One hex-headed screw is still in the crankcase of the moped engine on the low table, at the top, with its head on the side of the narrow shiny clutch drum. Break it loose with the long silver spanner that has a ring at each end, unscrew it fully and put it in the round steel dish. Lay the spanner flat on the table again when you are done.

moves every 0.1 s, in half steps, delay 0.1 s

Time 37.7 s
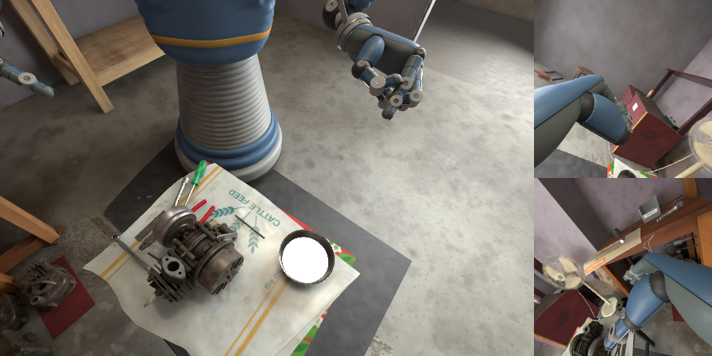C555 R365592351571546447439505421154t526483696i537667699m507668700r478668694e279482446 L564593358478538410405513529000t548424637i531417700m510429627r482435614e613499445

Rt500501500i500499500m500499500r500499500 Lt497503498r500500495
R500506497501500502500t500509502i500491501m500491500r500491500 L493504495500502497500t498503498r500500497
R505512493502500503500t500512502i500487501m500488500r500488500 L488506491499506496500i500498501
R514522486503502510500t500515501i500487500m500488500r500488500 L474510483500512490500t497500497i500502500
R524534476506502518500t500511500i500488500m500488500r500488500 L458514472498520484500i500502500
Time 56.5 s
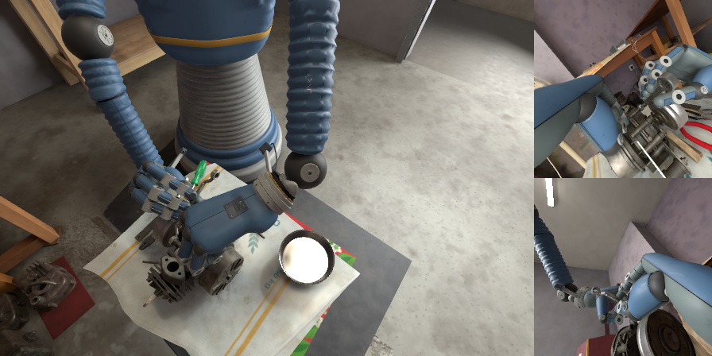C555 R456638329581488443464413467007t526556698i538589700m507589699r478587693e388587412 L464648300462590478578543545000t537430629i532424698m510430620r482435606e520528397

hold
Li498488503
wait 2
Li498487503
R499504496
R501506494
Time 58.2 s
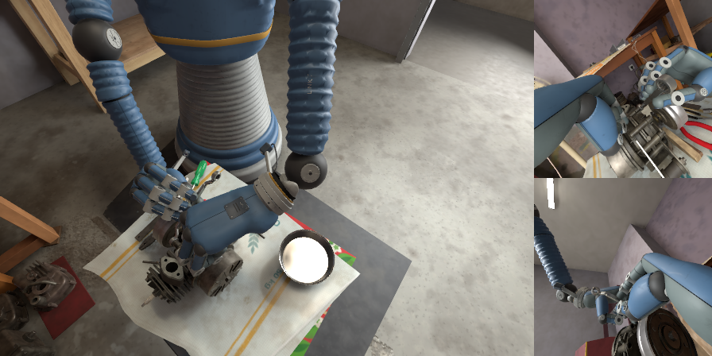C555 R456639328581486443463412469007t526556698i537589700m508589699r478587693e391592418 L464649300462590478578544545000t537430629i531420699m510430620r482435606e520529397

R500510503492498503500t500499500i500501500m500501500r500501500e520554574 L495542504i499494502
Rt500498500i499502500m500503500r500503500e519540559 Li499497501
R500508500498502501500t500497500i500503500m500504500r500504500 Li500499501
Rt500496499i500507499m500506500r500507500e509510518 Li500501500
Rt500496499m500506500r500509500 L497544505i500502500
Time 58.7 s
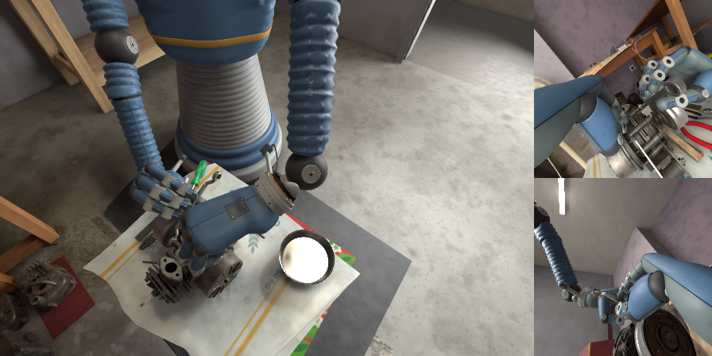C555 R456640329583485446466410473013t526552699i536592700m508592699r478590693e393602431 L464649299462590478578544545000t537430629i531419699m510430620r482435606e520530397

Ri500505500 Li500503499
L498546507i501504499
Rt501501500 Li500499500
Rt501502500 Li500501500
R503510498e494480469 L499546508i500502499
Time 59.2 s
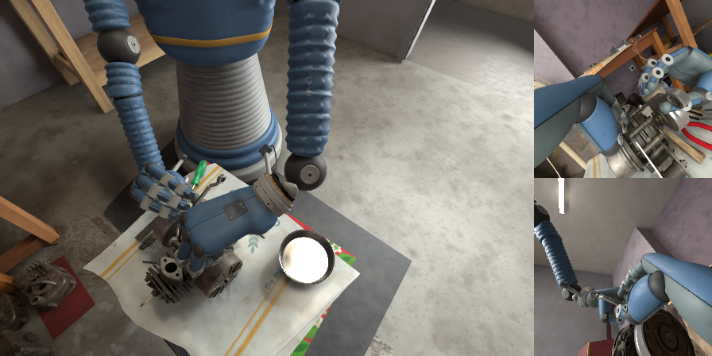C555 R456640329582485445466410473024t526548698i537599700m508598699r478599694e394603432 L463649299462590478578544545000t537430629i532422698m510430620r482435606e520530397

R507510499502500503500t500502500e483452427 Li502509497
R508506501504500505500t500502500e474422396 Li501506498
R512498506507498509500e466402382 Li501506498
R517492512508496514500e465396385 Li501509496
R522486516511494517500 Li502510496
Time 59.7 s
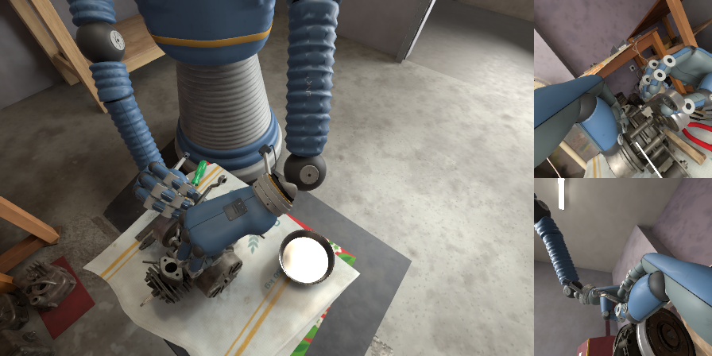C555 R458641330582489443468410471021t527551698i537599700m508598699r478599694e391593419 L463649299462590478578544545000t537430629i532424698m510430620r482435606e520530397

R526482517513492520500
R528478519515492519500 L503548510i502511496
R524480517514492517500 Li502512495
R517486512510492513500 Li502514494
L504550512i503515493
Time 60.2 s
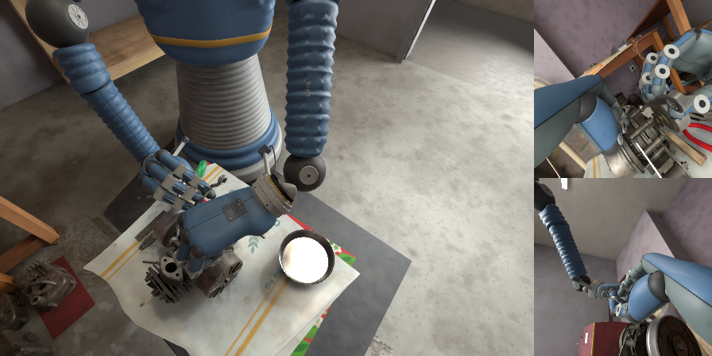C555 R463637334583506444480410462021t527551698i537599700m508598699r478599694e386571400 L463648298461590478577545545000t537430629i532426697m510430620r482435606e520530398

Li503515493
R500504500
Rt500504500i500495500m500496500r500495500
hold
Rt500504500i500495500m500496500r500495500 Li501515493
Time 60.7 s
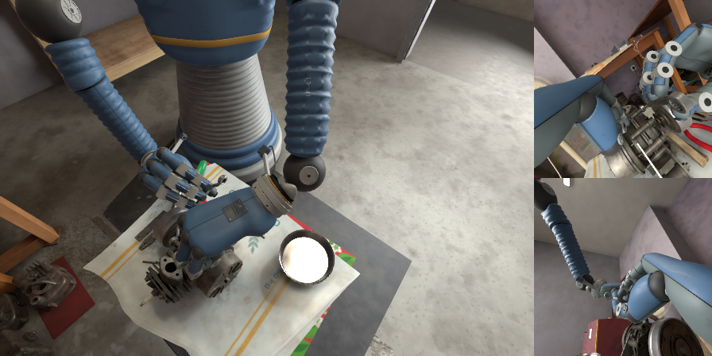C555 R464637335584508447483410460016t527553698i537596700m508596699r478596694e386567397 L463648298461589477577545545000t537430629i534427697m510430620r482435606e520530398

Rt500504500i500495500m500496500r500495500
Rt500499500i500495500m500496500r500495500
Ri500499500m500496500r500495500 Li503514494
Rt501510497i500496498m500499499r500499500
Rt502523493i500490496m500498498r500498499
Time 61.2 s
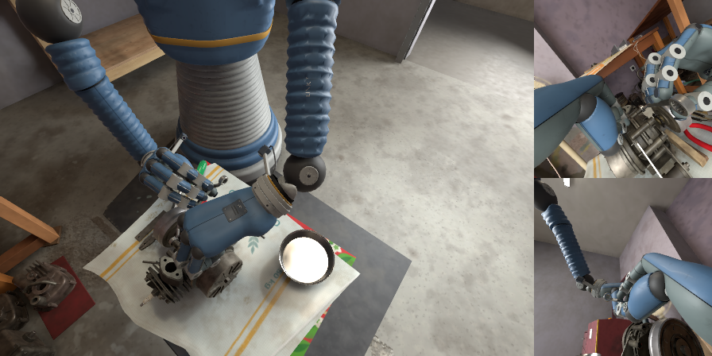C555 R464637335584508447483410460011t527553698i537591700m508590699r478589694e386567397 L463648298461589477577545545000t537430629i536427697m510430620r482435606e520531398

R499504498500500500500t503532489i500484494m500495497r500496498 Li498515493
Rm500493497
Ri499483493 Li496514493
Li494512494
hold
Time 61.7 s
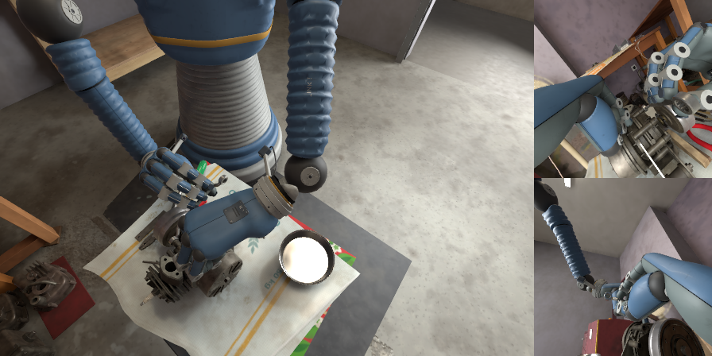C555 R464637335584508447484409461007t527557697i537590699m507591699r477590694e386567397 L463648297461589478577545546000t537430629i541430696m510430620r482435606e520531398

hold
Li501510495
hold
R499504498 L507552512
R500510500
R501518502501500502500
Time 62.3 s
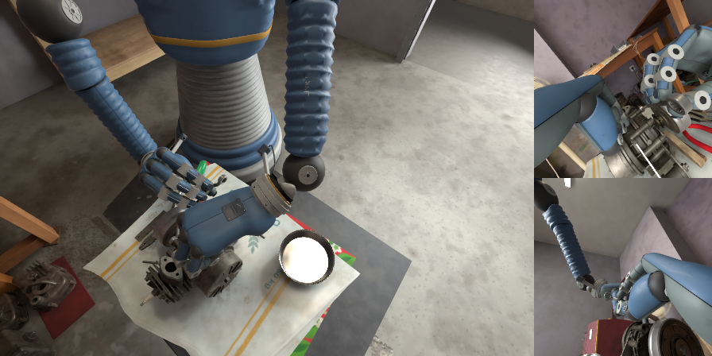C555 R464636335584508447483409461007t527557697i537590699m507591699r477590694e386567397 L462648299461590478578545545000t537430629i533428696m510430620r482435606e520530398

R502528503500500503500 Li502512494
R504534505498500504500 Li502513494
R504542505499500506500
R504548505505498509500
R504552505509496511500
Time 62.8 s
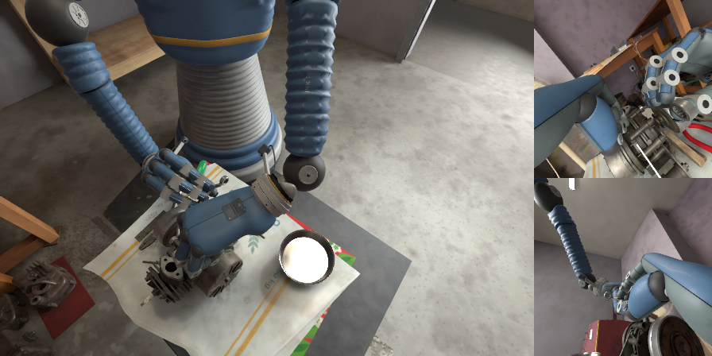C555 R465639336584507447485408464007t528560697i537593700m507593699r477592694e387571400 L462648299461589478577545545000t537430629i533428696m510430620r482435606e520531398

R504556505510496513500
R500546510i499477492
R494532512t501508497 L507552509
Ri499478493r501495498
L506550508
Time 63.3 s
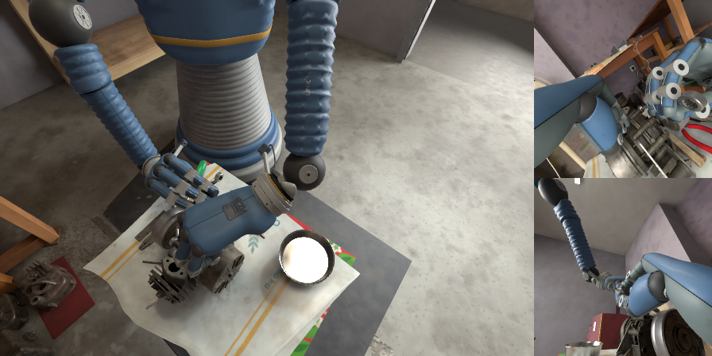C555 R466643335585513449491408462000t529577691i537596700m507586697r477591694e388571400 L463648299461589478577545545000t537430629i533431695m510430620r482435606e520530398

hold
Rr501495498
R496532511504502502500
R500540510504500505500
R501548512503500508500
R503556513503498508500
